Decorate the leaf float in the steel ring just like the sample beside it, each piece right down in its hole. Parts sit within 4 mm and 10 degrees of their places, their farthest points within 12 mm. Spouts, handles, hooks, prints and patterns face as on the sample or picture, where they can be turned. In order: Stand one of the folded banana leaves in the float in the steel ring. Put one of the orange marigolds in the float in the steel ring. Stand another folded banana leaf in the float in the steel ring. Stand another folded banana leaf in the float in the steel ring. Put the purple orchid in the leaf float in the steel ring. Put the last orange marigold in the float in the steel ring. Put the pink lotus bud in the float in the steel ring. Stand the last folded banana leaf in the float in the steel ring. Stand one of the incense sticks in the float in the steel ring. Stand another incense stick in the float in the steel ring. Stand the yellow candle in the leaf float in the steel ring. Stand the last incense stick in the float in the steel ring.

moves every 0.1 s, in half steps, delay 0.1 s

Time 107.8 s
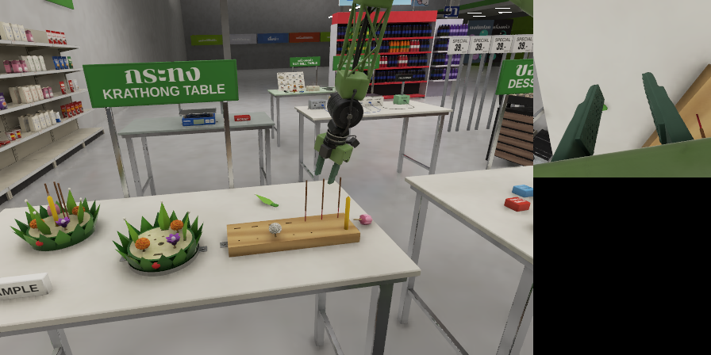C521 R551601488476596517560528425047e584431445

R550512460476500532500
R545510463476500532500
R542510467475502529500
R542510470473504529500
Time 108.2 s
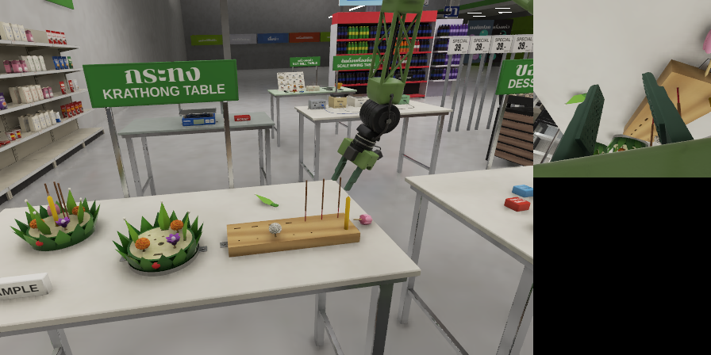C521 R561603479454589501552528420047e599434454

R539510472473502529500
R539510474473502529500
R537510473473502527500
R535510473473502527500
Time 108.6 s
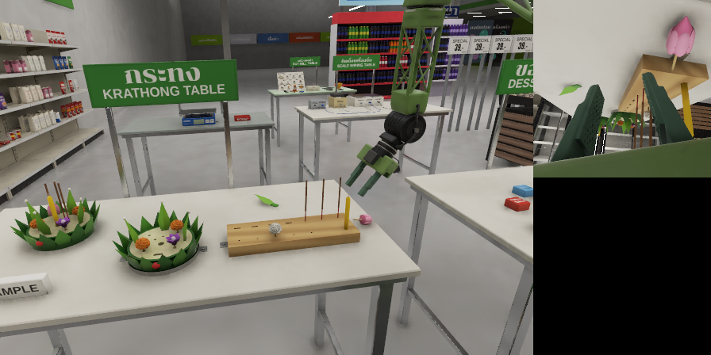C521 R569605472437576486545522413047e614442465

R533510473471502526500
R531510472470500526500
R529510470470500524500
R525512471472500522500
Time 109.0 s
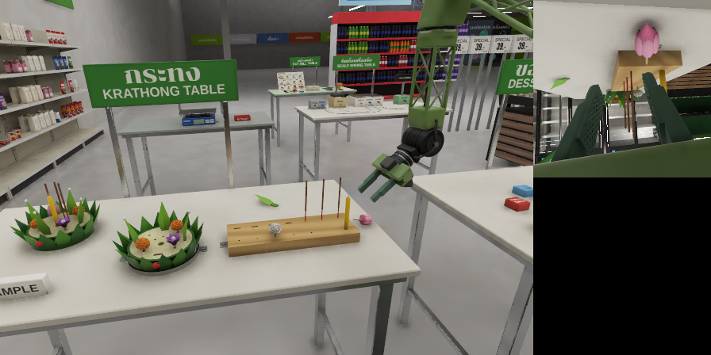C521 R576607465423558472541510409047e626455476

R520512474473498521500
R514516476478496517500
R505518479483496513500
R499512487
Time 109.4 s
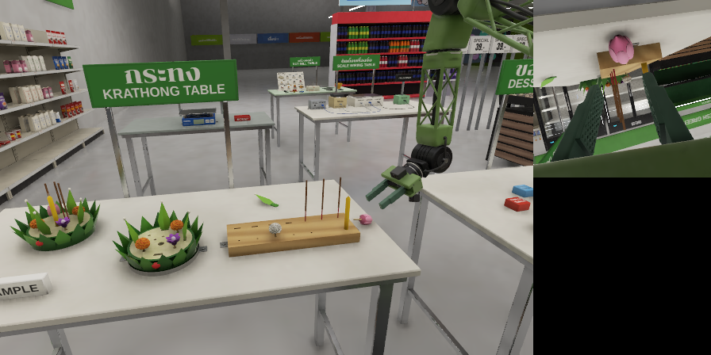C521 R579610460418542462542501409047e632468483

hold
hold
R500502500
hold
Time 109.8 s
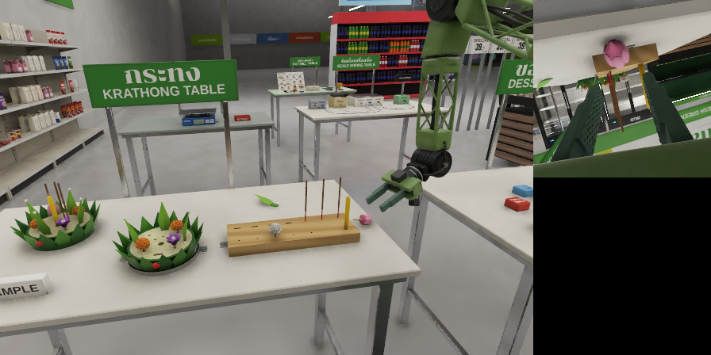C521 R579611459417541461542500409047e631469483

R487516495500498502500
R472534489
R466542486
R471536485
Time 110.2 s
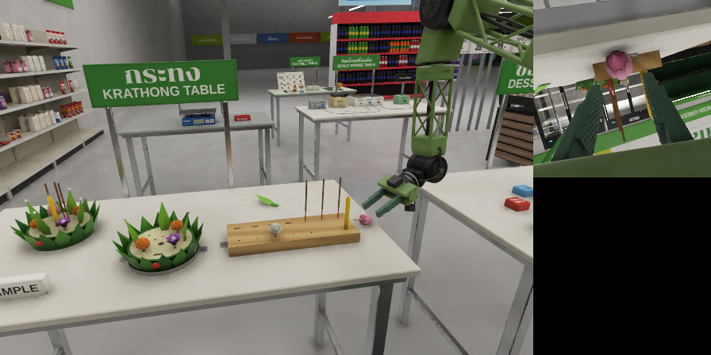C521 R573617457418540460543500410047e626475485

R478528489
R481522492
R487514493
R493508496
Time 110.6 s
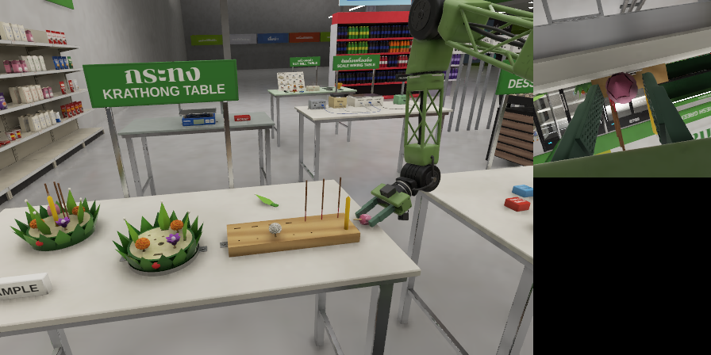C521 R570622456417540460543500410047e621480486

R498504500
hold
R500500500500500500482
hold
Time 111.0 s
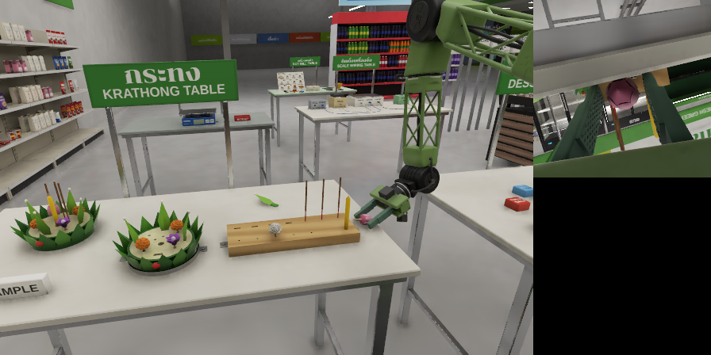C521 R570622455417540461543500410046e621481486

hold
hold
hold
hold
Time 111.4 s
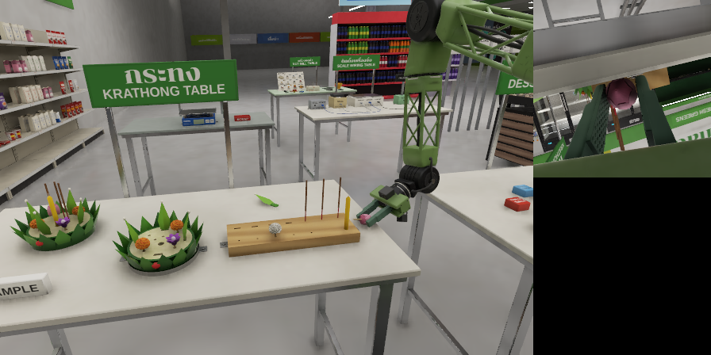C521 R570622455417540461543500410030e621481486

hold
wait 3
R500486500
R500470500
R500454500502500500500
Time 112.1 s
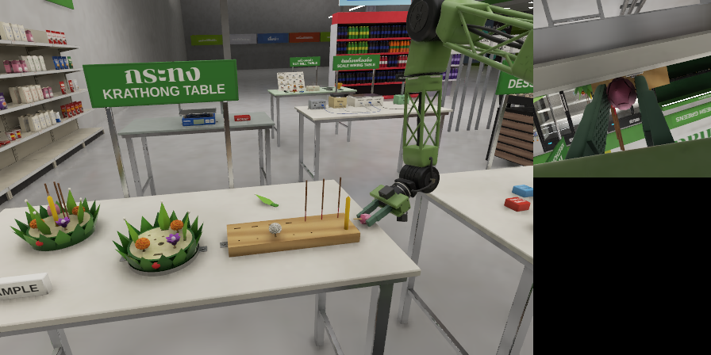C521 R570620455417540461543500410030e621478485

R500442500504500501500
R500426500506500501500
R500414500508500502500
R500410502510500502500
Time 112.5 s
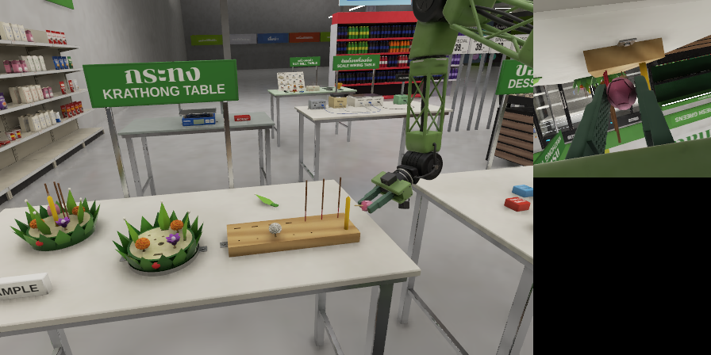C521 R570606455417541462543504410030e622461478

R500410502510500502500
R500410502510500502500
R500412502511500505500
R500422500509500504500
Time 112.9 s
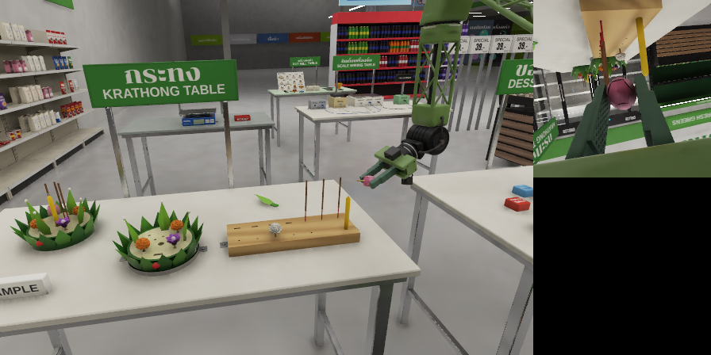C521 R570586456416543466543511410030e625441467

R500436502508498502500
R500464502
R500488500502500500500
hold
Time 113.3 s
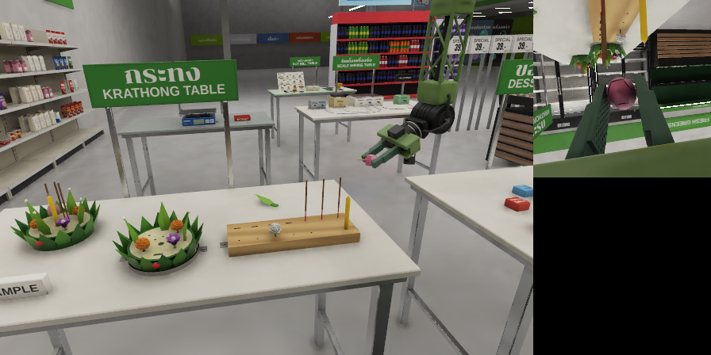C521 R570575456416544467543517411030e626432461

hold
hold
hold
B500500504
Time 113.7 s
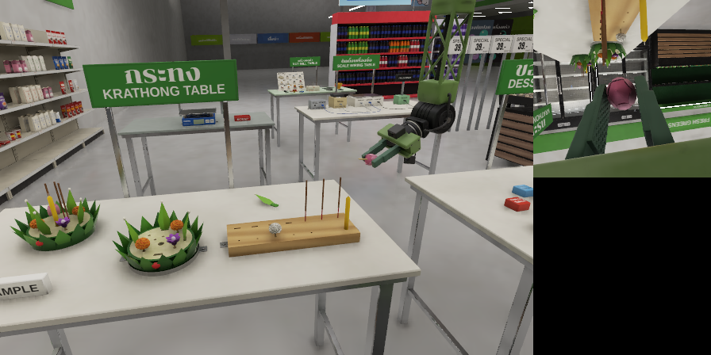C521 R570575456416544468543517411030e626432462

B500500516
B500500532
B500500547
B500500558
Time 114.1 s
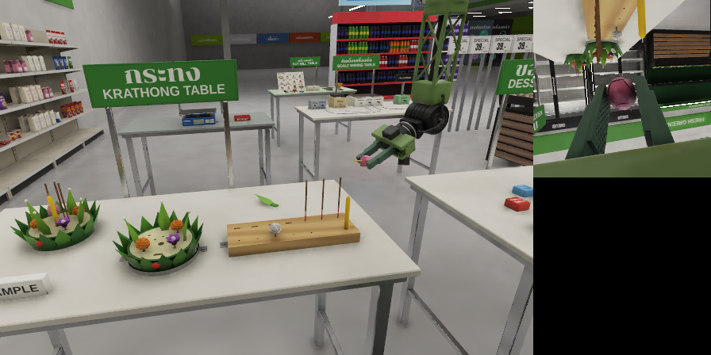C521 R560575450418544462549517414030e613432458

B500500565
B500500568
B500500567
B500500560
